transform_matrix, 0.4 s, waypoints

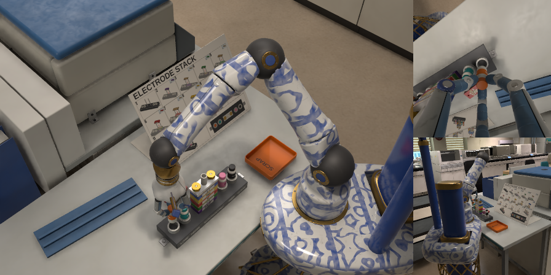R 487 -3 980, 0 0 -100, 94 -33 0, 16, tips 0 -17 146, 14 8 147, -13 8 147. Base. Camera 445 692 2111, -5 -64 -77, -100 8 0
matrix: 0.334 0.942 -0.002 0.487 0.942 -0.334 -0.002 -0.003 -0.003 -0.001 -1.000 0.980; gripper: 0.016; thumb: 0.000 -0.017 0.146; index: 0.014 0.008 0.147; middle: -0.013 0.008 0.147
base: 0.000 0.000 0.000

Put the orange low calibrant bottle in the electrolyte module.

matrix: 0.334 0.942 -0.003 0.486 0.942 -0.334 -0.002 0.002 -0.003 -0.002 -1.000 0.974; gripper: 0.001; thumb: 0.000 -0.008 0.142; index: 0.003 0.001 0.141; middle: -0.002 0.001 0.141
